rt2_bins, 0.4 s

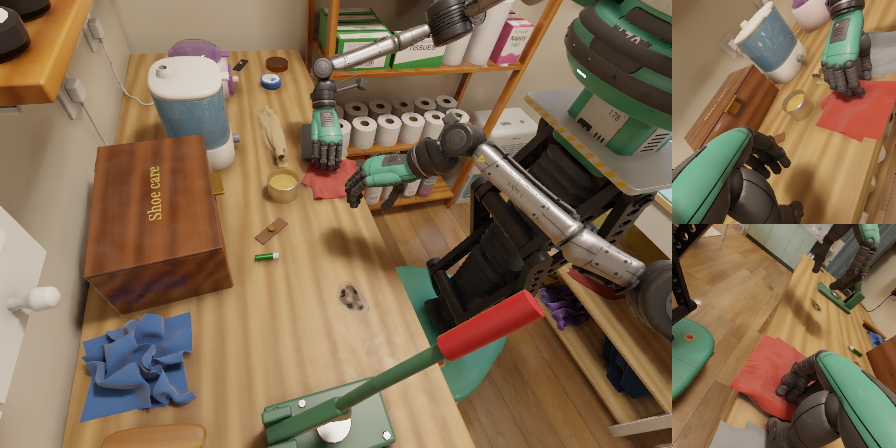R 412 -294 16, -3 7 -100, 10 99 7, 25, tips 15 27 124, 21 67 125, 4 67 125, -13 68 122, -28 70 109. L 403 -54 120, 7 2 -100, -82 57 -5, 40, tips 15 -19 124, 21 -74 125, 4 -74 126, -13 -75 121, -28 -77 109. Base. Camera 647 362 614, -24 -58 -78, -96 27 10

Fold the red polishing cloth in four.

0 129 131 129 139 126 128 255 130 146 122 128 118 125 128 123 126 128 125 128 129 124 128 128 128 128 128 128 128 148 128 128 128 128 128 128 128 128 128 128 128 128 128 128 128 128 128 128
